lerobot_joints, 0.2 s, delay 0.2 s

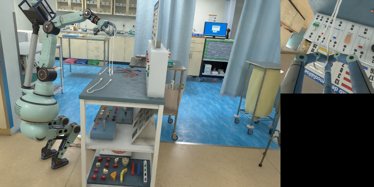R joints 65 -10 79 0 44 -73, 300 -463 1225, 28 -83 -48, 96 29 4, 0, tips 0 -9 132, 6 5 133, -4 4 132. Torso joints 11. Base. Camera -811 -1680 1336, 73 60 -33, 66 -75 7
{"j1.pos": 65.3, "j2.pos": -10.3, "j3.pos": 79.2, "j4.pos": 0.0, "j5.pos": 44.5, "j6.pos": -72.8, "grip.pos": 0, "thumb_x.pos": 0.0, "thumb_y.pos": -9.1, "thumb_z.pos": 132.3, "index_x.pos": 6.3, "index_y.pos": 4.6, "index_z.pos": 132.8, "middle_x.pos": -4.1, "middle_y.pos": 4.0, "middle_z.pos": 132.5, "t1.pos": 10.5, "forward.pos": 0.0, "left.pos": 0.0, "turn_left.pos": 0.0}

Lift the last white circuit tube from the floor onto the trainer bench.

{"j1.pos": 60.5, "j2.pos": -11.3, "j3.pos": 84.3, "j4.pos": 0.0, "j5.pos": 44.4, "j6.pos": -78.7, "grip.pos": 0, "thumb_x.pos": 0.0, "thumb_y.pos": 0.1, "thumb_z.pos": 127.2, "index_x.pos": -5.5, "index_y.pos": -3.2, "index_z.pos": 123.4, "middle_x.pos": 5.8, "middle_y.pos": -3.4, "middle_z.pos": 123.5, "t1.pos": 10.5, "forward.pos": 0.0, "left.pos": 0.0, "turn_left.pos": 0.0}
